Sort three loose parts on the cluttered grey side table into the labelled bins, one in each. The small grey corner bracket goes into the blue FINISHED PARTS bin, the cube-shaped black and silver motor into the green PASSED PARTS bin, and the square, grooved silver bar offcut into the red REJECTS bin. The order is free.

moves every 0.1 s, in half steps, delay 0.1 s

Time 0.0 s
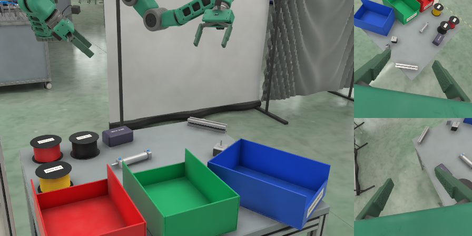C522 R425579595566571525527508404104e364572664 L532574608471572437413508549104e479563699

hold
B500499503
B498496509
B497493518
B495489528
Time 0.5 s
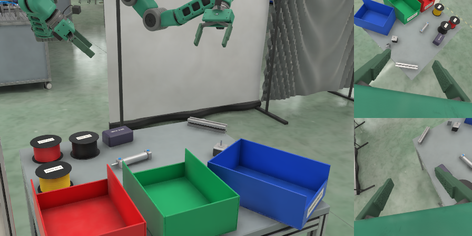C522 R425579595566571526529508405104e363572663 L533574610472572436412508547104e478563700

B494485538
B492481546
B491478553
B491476560
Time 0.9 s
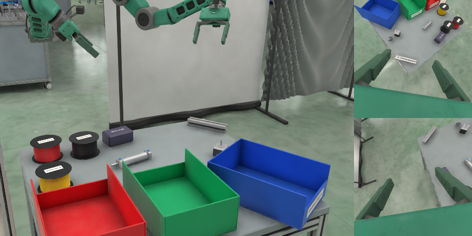C522 R427579596562571534540508409104e358572657 L532574623480572433407508537104e469563705

B490473567
B489471572
B488469577
B488468580
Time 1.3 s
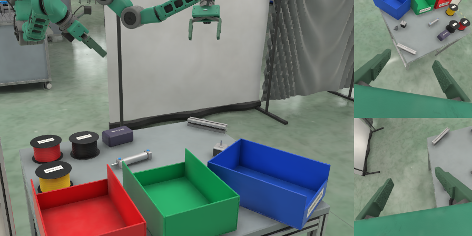C522 R431579598554571546558508419104e352572644 L529574646494572430402508517104e451563713

B488466582
B488466582
B488467581
B488467582
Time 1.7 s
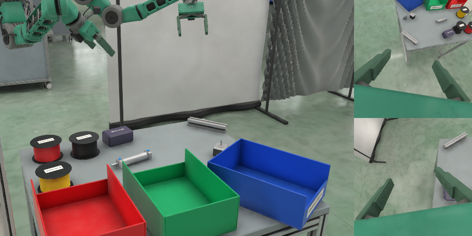C522 R435579600541571557576508435104e347572626 L518574670511571431401508493104e427563717

B488468580
B489469576
B490471571
B490473565
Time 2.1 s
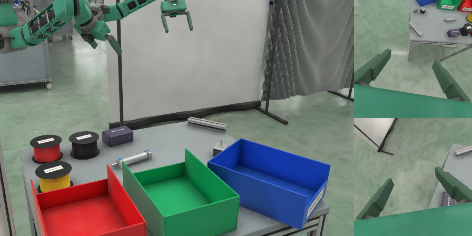C522 R439579604527571565589508455104e347572609 L503574691526571435405508470104e403563715

B490476559
B492480551
B493483543
B494486535
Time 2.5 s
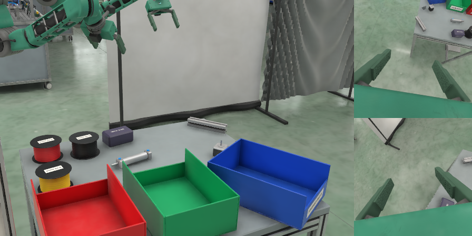C522 R440579607515571569595508470104e349572595 L489574704537571441411508455104e385563710

B496490526
B497494517
B499497507
hold
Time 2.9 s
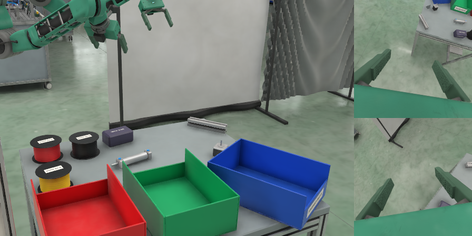C522 R441579608511571570597508477104e351572589 L483574709541571443415508449104e378563707

hold
hold
hold
hold
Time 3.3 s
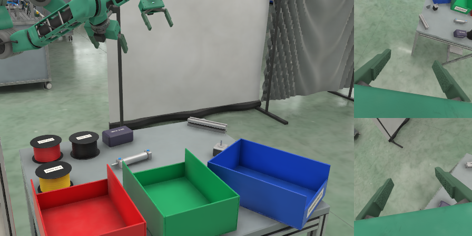C522 R441579608511571570597508477104e351572589 L483574708541572443415508449104e378563707

R516506498494508501462
R532512497489518505500
R548516495483526506500
R556520496479530507500
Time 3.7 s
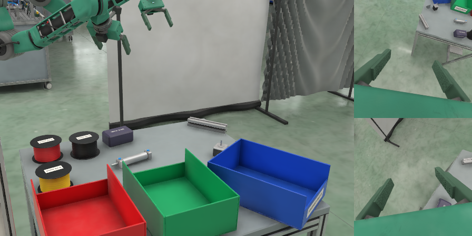C522 R445580608515574565595509469104e353573588 L483574708541572443415508449104e378563707

R562522494479534507500
R566522493481536508500
R568522493485538507500
R569520495485538507500
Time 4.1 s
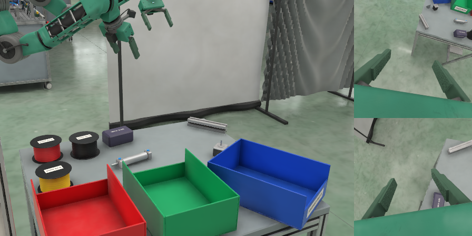C522 R458585607523584550584508447081e359575586 L483574708541572443415508449104e378563707

R569522495487538507500
R571522495489540507500
R571522495493540504500
R573522496494540501500
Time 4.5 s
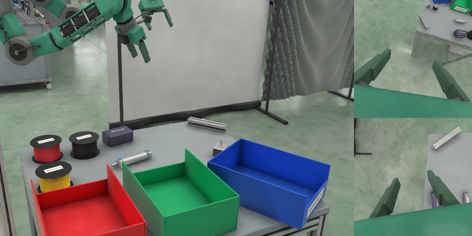C522 R472589606530588536566507426066e367577585 L483574708541572443415508449104e378563707

R573522496498540498500
R575522496499542496500
R575520496499542494500
R573520496500540492500
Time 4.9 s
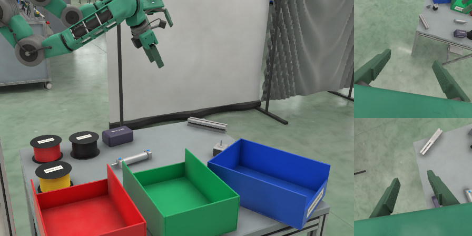C522 R487594605539589524543506410066e375577586 L483574708541572443415508449104e378563707

R573518496500540490500
R571518495501538487500
R571516495500538484500
R569518495500538482500
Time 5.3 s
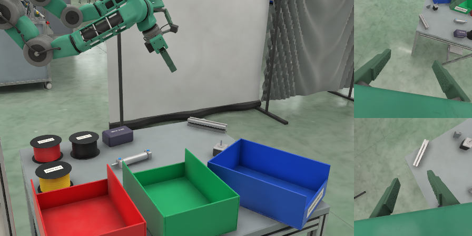C522 R501597605550586512518504402066e381578587 L483574708541572443415508449104e378563707

R567516495498536480500
R564514494497534478500
R564512492497534476500
R560514493494534475500
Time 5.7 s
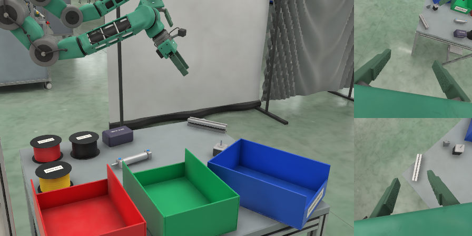C522 R515600604562578497493502400066e385578589 L483574708541572443415508449104e378563707

R559512491492532475500
R557512491492532473500
R555510490490530474500
R547510492490528475500
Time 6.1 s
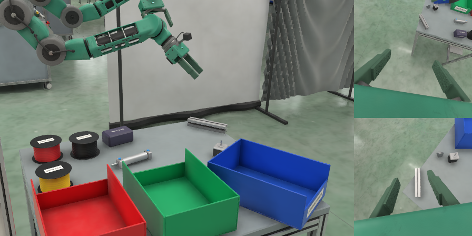C522 R527602602572566479471501404066e390578592 L483574708541572443415508449104e378563707

R539504493489524478500
R530504495492518481500
R516502498493510489500
hold
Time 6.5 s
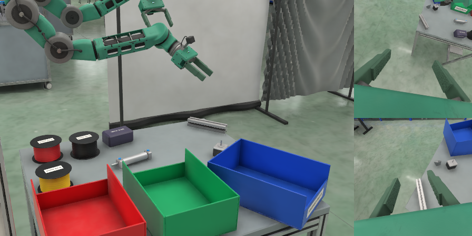C522 R534603601576554464457501410066e395577595 L483574708541572443415508449104e378563707

hold
hold
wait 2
R500504498 L500504500
R500512498e500516500 L500512500e500512500
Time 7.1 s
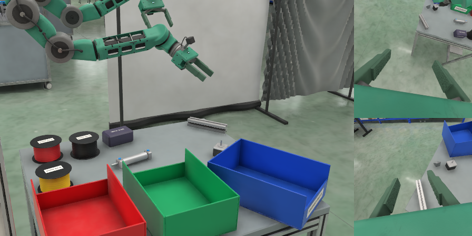C522 R534603601576553463456500410066e396576596 L483574708541572443415508449104e378563707

R500528500e500530500 L500526500e500528500
R500540500e500544500 L500540500e500542500
R500550500e500548500 L500550500e500550500
R500560500e500550500 L500560500e498554498
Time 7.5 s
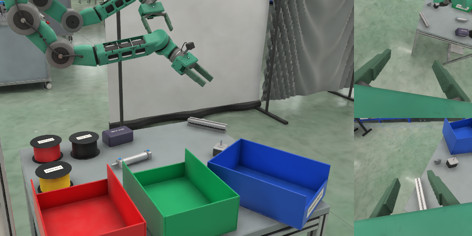C522 R534610601576553463456500410066e396581596 L483580708541572443415508449104e378568707

R500560500e500550500 L500560500e498552498
R500554500e500550500 L500554500e498550498
R502546500e500550500 L500548500e500548500
R500546500e500548500 L500546500e500548500
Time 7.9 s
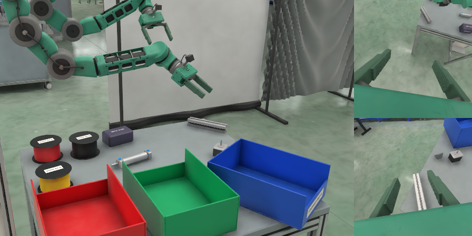C522 R534621601576553463456500410066e396592596 L483592708541572443415508449104e377579707

R500548500e500548500 L500548500e500548500
R498548500e500548500 L500546500e500548500
R500546500e500548500 L500546500e500548500
R500546500e500548500 L500546500e500548500
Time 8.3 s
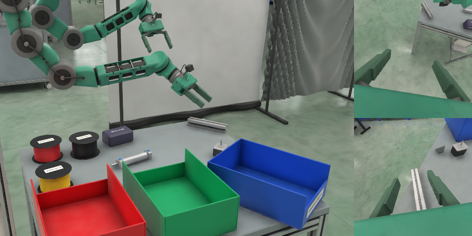C522 R534631601576553463456500410066e396601596 L483601708541572443415508449104e377588707

R500542500e500548500 L500542500e502546502
R500532500e500542500 L500530500e504540501
R500516500e500526500 L500516500
hold
